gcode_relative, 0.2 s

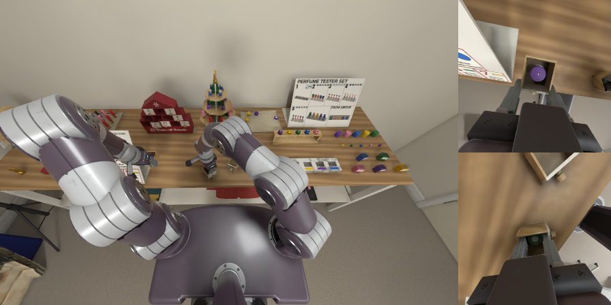R 391 108 38, 0 0 -100, -82 -58 0, 34. L 359 380 156, 25 0 -97, 0 -100 0, 52. Base. Head 0 57. Camera 12 2 790, 54 0 -84, 0 -100 0

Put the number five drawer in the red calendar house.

T1 G91 G1 X1.0 Y-0.2 Z15.0 A-0.1 B-0.1 C-2.9 S39.6
T2 G91 G1 X0.0 Y0.0 Z0.0 A0.0 B0.0 C0.0 S41.6
